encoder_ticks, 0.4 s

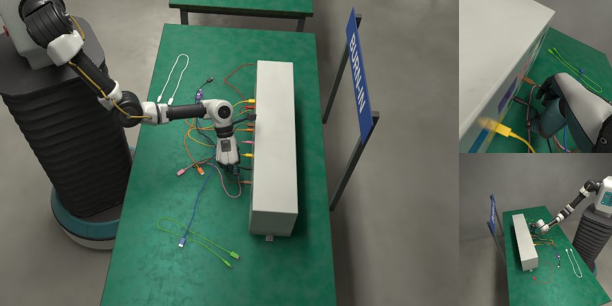R joints 19 23 60 -19 -82 122, 430 -554 53, 25 -15 -96, -52 -86 0, 10, tips 18 29 106, 17 65 108, 7 44 74, -10 40 66, -21 39 59. Torso joints 439. Base. Camera -26 -1264 1344, 29 50 -82, 88 -47 3
2265,2306,2729,1829,1114,3435,10,18,29,106,17,65,108,7,44,74,-10,40,66,-21,39,59,439,0,0,2048

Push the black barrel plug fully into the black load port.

2335,2293,2596,1804,1152,3484,11,18,28,106,17,65,107,6,44,74,-10,40,66,-21,39,60,439,0,0,2048
